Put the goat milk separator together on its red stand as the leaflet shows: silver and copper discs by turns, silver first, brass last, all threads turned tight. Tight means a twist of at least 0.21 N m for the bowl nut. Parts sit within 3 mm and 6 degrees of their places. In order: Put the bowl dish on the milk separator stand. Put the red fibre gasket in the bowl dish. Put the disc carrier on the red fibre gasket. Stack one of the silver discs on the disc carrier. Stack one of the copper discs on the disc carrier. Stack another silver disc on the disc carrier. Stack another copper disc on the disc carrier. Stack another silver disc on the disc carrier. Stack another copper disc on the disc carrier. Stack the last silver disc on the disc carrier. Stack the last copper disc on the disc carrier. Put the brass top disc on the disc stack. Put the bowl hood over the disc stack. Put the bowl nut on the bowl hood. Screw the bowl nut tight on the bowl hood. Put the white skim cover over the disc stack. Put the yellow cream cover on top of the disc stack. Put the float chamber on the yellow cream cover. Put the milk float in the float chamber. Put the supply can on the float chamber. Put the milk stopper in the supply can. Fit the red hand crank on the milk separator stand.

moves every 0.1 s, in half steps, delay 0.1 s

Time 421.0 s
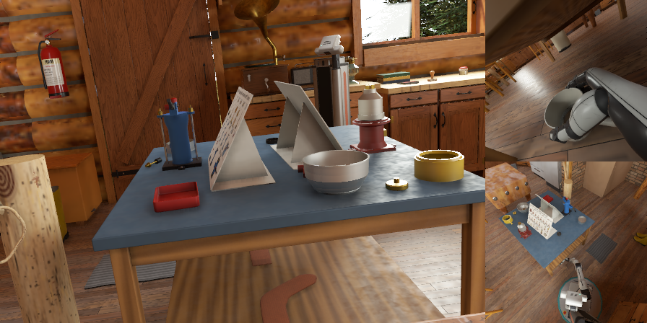C514 R559759726589539476474500404116t522500677i530637678m506637678r482636673l461635652e539650818

R498478514
R497476531
R496482551
R494488563
R493490567
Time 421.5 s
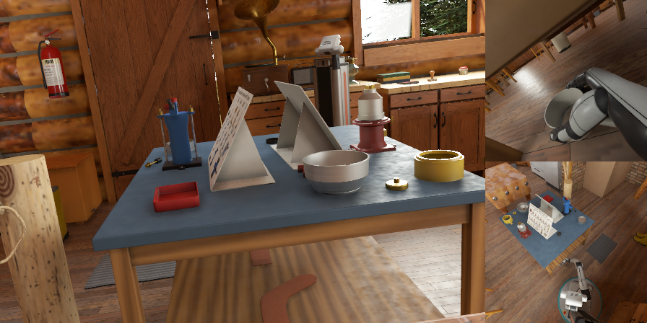C514 R559756733588540475473500404116t521500677i530637678m505637678r482637672l461635652e536642818

R496490567
R496488567
R495486577t502523501r501496501
R495482584
R493478586
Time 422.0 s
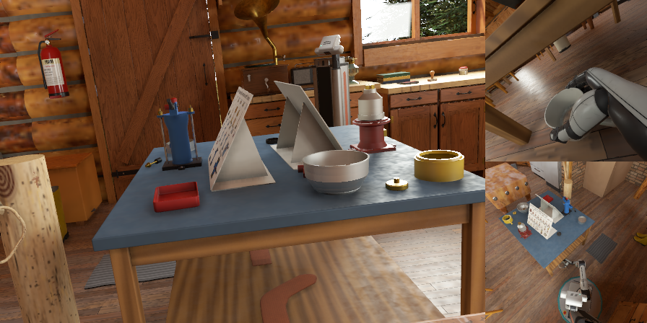C514 R557753754588540475472500404116t521500677i530637678m505637678r482637673l461635652e526631824

R491476586501496498500
R488470583503494500500m500494500r500497500
R481460578507492501500
R467442561513486503500
R454426545520482504500
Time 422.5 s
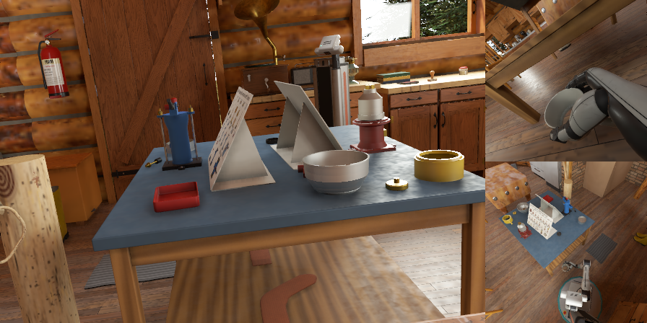C514 R555746775588541477474502404116t521500677i530637678m505637678r482637673l461635652e518621833

R440416531526482509500
R434414523528484513500
R429414519529486519500
R425416521529490522500
R423418524528496523500
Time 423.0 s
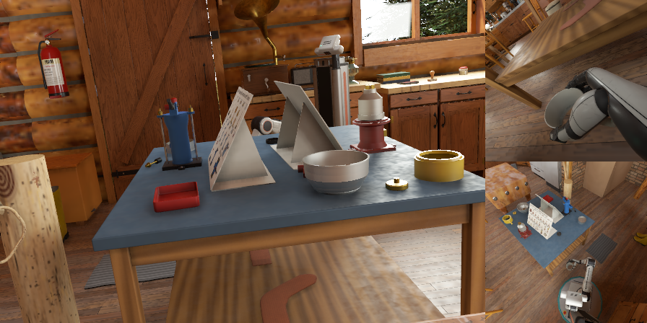C514 R537723786584554501484525404116t521500677i530637678m505637678r482637673l461635652e521587844

R421422525525500526500
R424424525524504528500
R423422524522506529500
R423424524520508529500
R424422525518510531500
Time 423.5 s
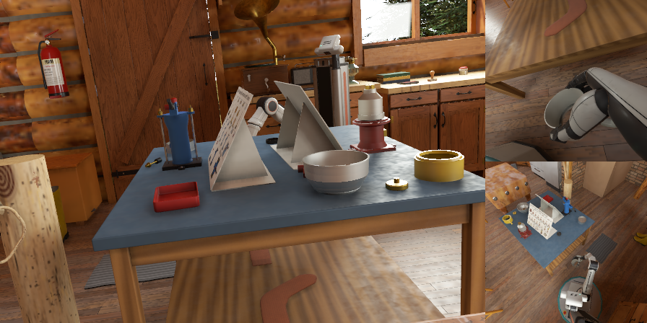C514 R518706793571569510474540412116t521500677i530637678m505637678r482636673l461635652e530569852

R426420526516512531500
R425418524513514532500
R427416525510514532500
R431414523508514530500
R434412523506516531500
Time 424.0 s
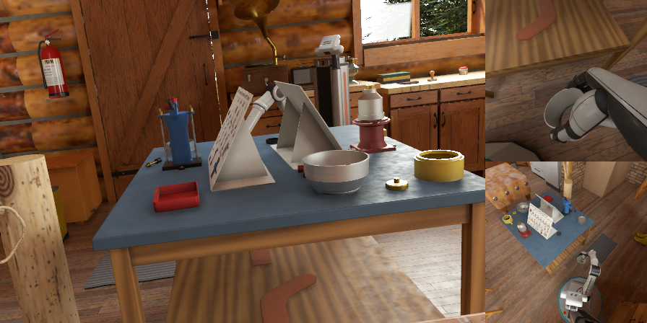C514 R497686800551585512451540423116t521500677i530637678m505637678r482636673l461635652e544553863

R435408524504516532500
R440408525503516531500
R441406524501516530500
R447406523498516530500
R451404524498516530500
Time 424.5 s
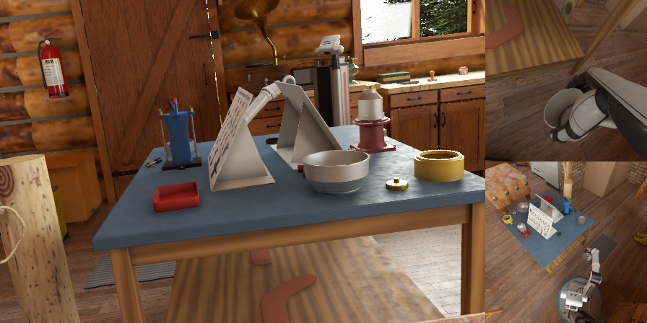C514 R479663806528596507429525434116t522500677i530637678m505637678r482636673l461635652e559543874

R455400522497516529500
R459402521495514527500
R466420519496512523500
R477444515499508517500
R489470507499504510500
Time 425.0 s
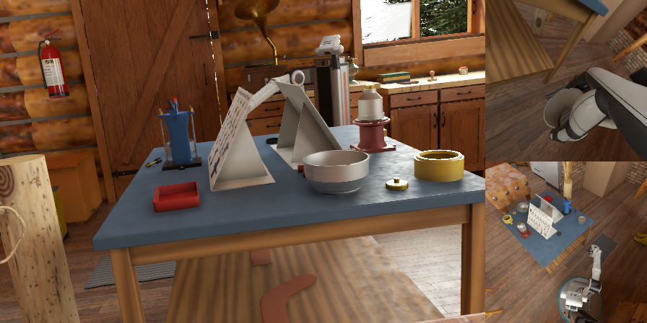C514 R466638812503600500416503445116t522500677i530637678m505637678r482636673l461635652e574538883

R496486502
hold
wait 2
R500494500
R500488500e500492500
R502480501e500482500
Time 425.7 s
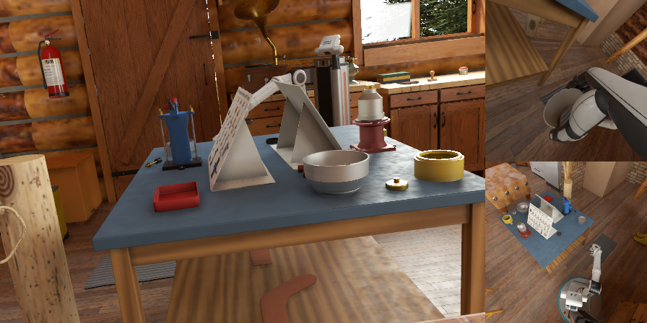C514 R465635813500600500416500446116t522500677i530637678m505637678r482636673l461635652e575538883

R502474501e500476500
R500468503e500470500
R500462503t499523501r501497500e500464500
R500456500e500460500
R500452500e502460501
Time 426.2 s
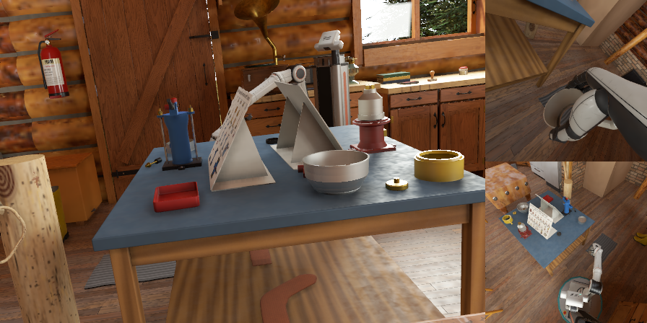C514 R465627813500600500416500446116t522500677i530637678m505637678r482635673l461635652e575529883

R502446501e503458503
R502448501e503458503
R500452500e500458500
R500456500e500460500
R500456503e500460500
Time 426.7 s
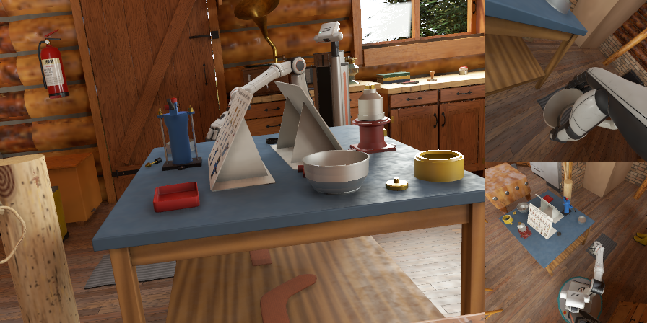C514 R465614813500600500416500446116t522500677i530637678m505637678r483635673l461635652e576517884

R500456503e500460500
R502458501e500458500
R500456500e500458500
R500456500e500460500
R502456501e500460500
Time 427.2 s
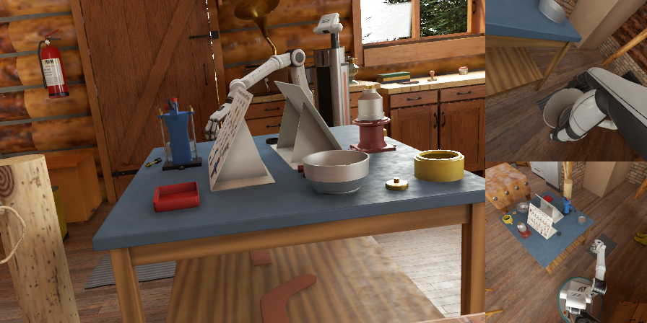C514 R465603813500600500416500446116t522500677i530637678m505637678r483635673l461635652e575506884

R502458501e500460500
R500454503e500460500
R500454503e500460500
R502458501e500460500
R500458500e498460499
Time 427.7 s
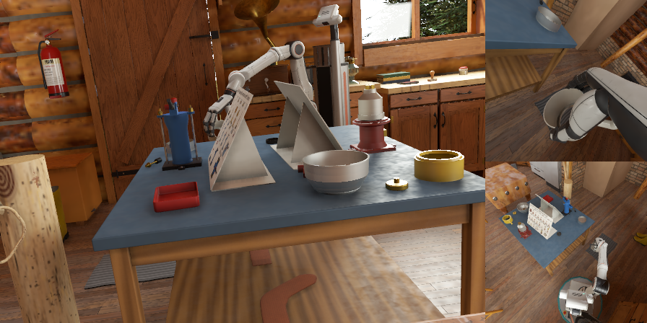C514 R465592813500600500416500446116t522500677i530637678m505637678r483635673l461635652e576495884

R500458500e498460499
R502458501e500460500
R502456501e502460501
R502454501e502460501
R500456503e500460500
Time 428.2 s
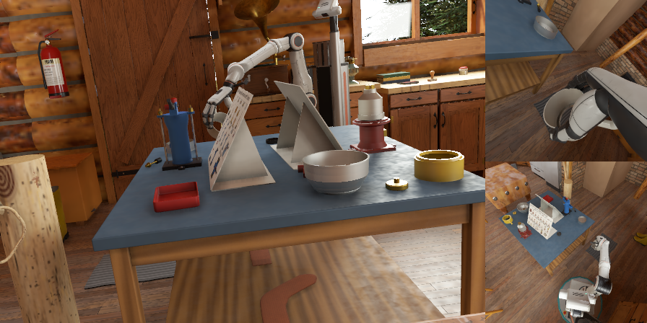C514 R465582813500600500416500446116t522500677i530637678m505637678r483635673l461635652e576486884

R500458503e500460500
R502460501e498460499
R502456501e500460500
R502456501e500460500
R500456500e500460500
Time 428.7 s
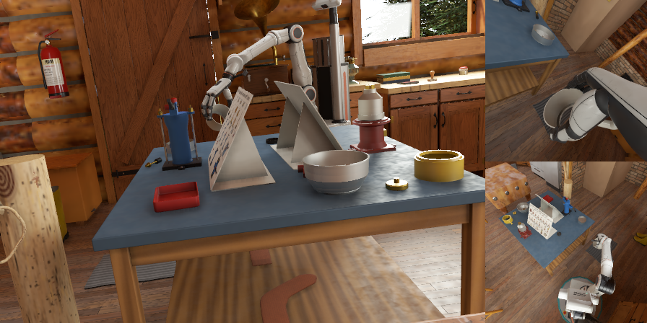C514 R465571813500600500416500446116t522500677i530637678m505637678r483635673l461635652e576475884

R500456500e500460500
R500458503e500460500
R500458503t498523501r499497500e500460500
R502458501e500460500
R502456501e500460500
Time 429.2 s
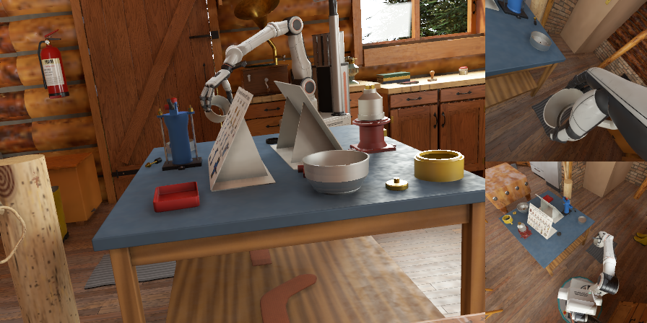C514 R465559813500600500416500446116t521500677i530637678m505637678r482635672l461635652e575462884

R502456501e500460500
R500456503e500460500
R502456501e500460500
R502456501e500460500
R502456501e500460500
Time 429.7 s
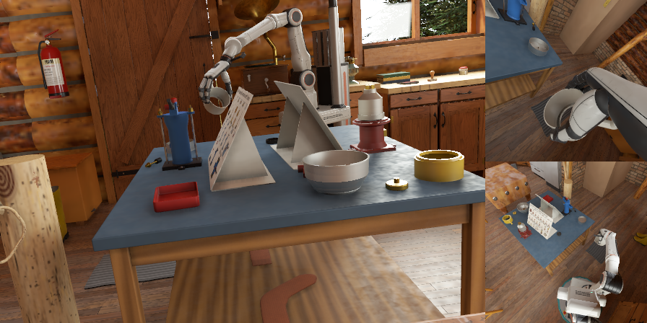C514 R465549813500600500416500446116t521500677i530637678m505637678r482635672l461635652e576453884

R500458503e500460500
R500462503t500523501r501496501e498460499
R502466501e497460497
R502472501e497464497
R502478501r500497500e498476499
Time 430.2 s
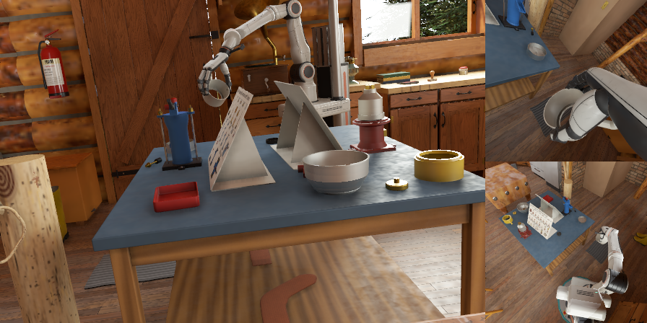C514 R465538813500600500416500446116t521500677i530637678m505637678r482635673l461635652e575440883

R502486501e500488500
R502490501
hold
hold
hold
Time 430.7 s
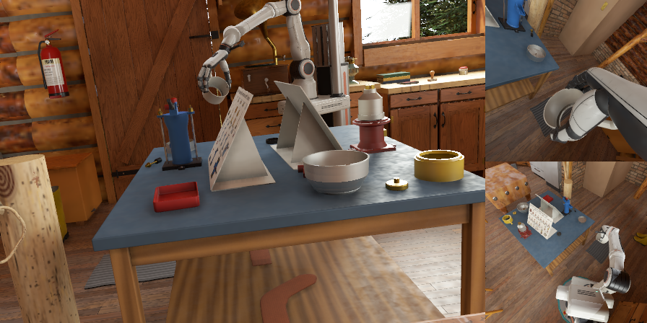C514 R465536813500600500416500446116t521500677i530637678m505637678r482635673l461635652e575438883

R511502493498504493500t500527501i500485502m500492501
R525512482494510485500t501533500i500483502m500491501r500496501
R541522469489516475500i500482502m500490500
R553530458484522469500t501533500
R561536449482524462500
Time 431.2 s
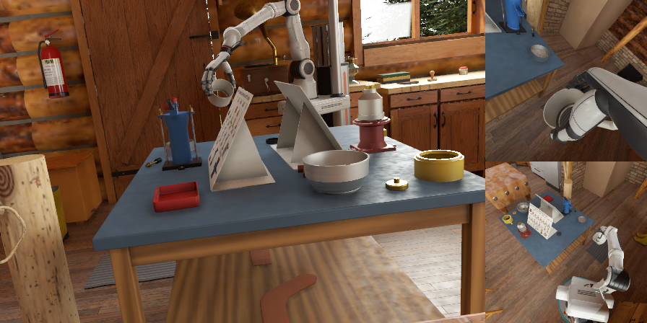C514 R474541805517598491411511456115t521500677i530637678m505637678r482635673l461635652e573439881

R568538447481526458500
R568536447482528456500
R566530446483530455500
R566526446486530454500
R565524447486530454500
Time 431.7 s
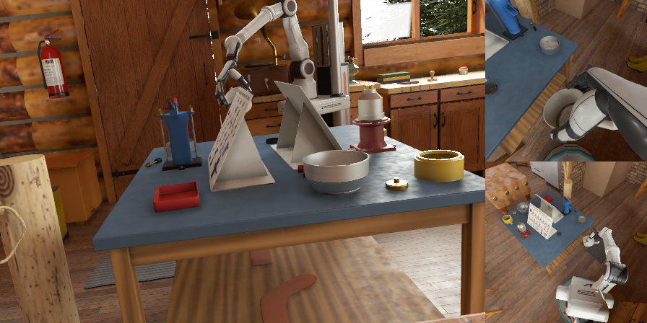C514 R493550788549581467413543476115t521500677i530637678m505637678r482635673l461635652e567441876

R565522447487530453500
R564518449490530453500
R561514449493530452500
R557512454494530454500
R555510452494530454500
